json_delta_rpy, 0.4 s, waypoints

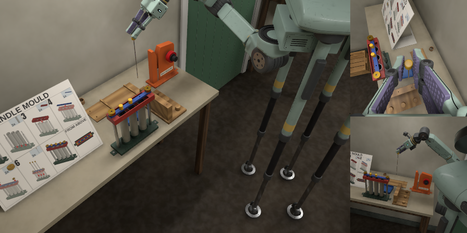R 755 54 399, 60 39 -70, 55 -84 0, 15. Base. Camera 525 1042 1003, 5 -69 -73, -100 -8 1

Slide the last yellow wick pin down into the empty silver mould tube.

{"arm": {"position": {"x": 2.9, "y": 77.5, "z": 41.7}, "rotation": {"roll": -0.1, "pitch": -0.2, "yaw": 16.8}, "grip": 0.00}}
